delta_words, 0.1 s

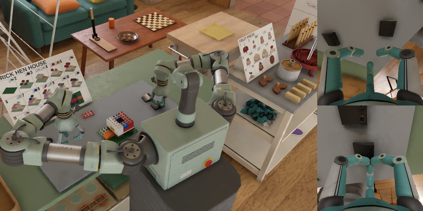R 70 1093 1277, 0 100 0, 100 0 2, 4, tips 0 -9 132, 9 5 132, -9 5 132. L -337 1015 925, 0 100 0, 98 0 17, 32, tips 0 24 133, 21 -12 133, -21 -12 132. Base. Camera 1965, 4 65 76, 100 -6 0

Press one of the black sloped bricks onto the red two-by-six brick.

R up 1 close 4t500505497i493497496m506497496 L open 1t500500500i500500500m500500500 B500500500
